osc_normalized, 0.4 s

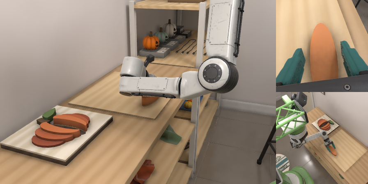R 613 -64 61, 2 -77 -64, -100 -2 0, 67. Base. Camera 106 981 540, 44 -81 -39, -88 -47 -2

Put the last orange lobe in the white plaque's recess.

[-0.001, 0.001, -0.012, 0.000, -0.004, 0.000, 0.14, 0.000, 0.000, 0.000]
